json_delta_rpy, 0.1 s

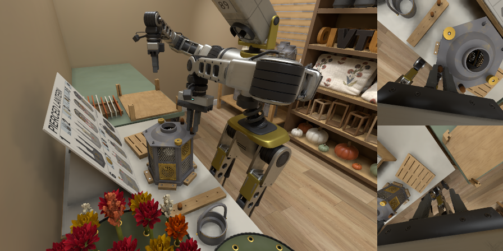R 306 -349 314, 0 0 -100, -48 -88 -1, 45. L 341 57 198, 14 7 -99, 46 -89 0, 14. Base. Camera 654 588 546, -43 -76 -48, -87 49 0

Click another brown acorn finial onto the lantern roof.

{"left": {"position": {"x": 0.0, "y": -0.1, "z": -0.9}, "grip": 0.00}}
